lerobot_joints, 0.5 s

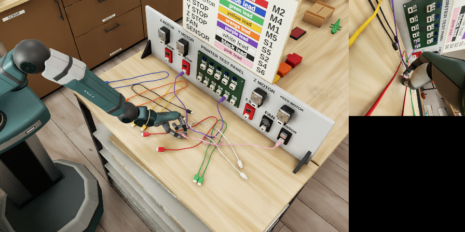R joints -49 47 97 -29 -36, 532 525 16, 61 15 -78, 19 93 32, 1, tips 13 36 123, 16 60 125, 7 45 63. Torso joints 610. Base. Camera 1023 33 1009, -45 42 -78, 69 73 -1
{"j1.pos": -48.7, "j2.pos": 47.3, "j3.pos": 97.2, "j4.pos": -29.1, "j5.pos": -36.2, "grip.pos": 2, "thumb_x.pos": 12.6, "thumb_y.pos": 36.1, "thumb_z.pos": 123.2, "index_x.pos": 15.5, "index_y.pos": 60.4, "index_z.pos": 125.1, "middle_x.pos": 6.7, "middle_y.pos": 44.7, "middle_z.pos": 62.9, "t1.pos": 610.5, "forward.pos": 0.0, "left.pos": 0.0, "turn_left.pos": 0.0}

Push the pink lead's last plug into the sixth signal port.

{"j1.pos": -49.0, "j2.pos": 47.5, "j3.pos": 97.1, "j4.pos": -29.2, "j5.pos": -38.3, "grip.pos": 6, "thumb_x.pos": 14.5, "thumb_y.pos": 33.1, "thumb_z.pos": 124.1, "index_x.pos": 15.3, "index_y.pos": 60.3, "index_z.pos": 125.0, "middle_x.pos": 6.7, "middle_y.pos": 44.7, "middle_z.pos": 62.8, "t1.pos": 610.4, "forward.pos": 0.0, "left.pos": 0.0, "turn_left.pos": 0.0}
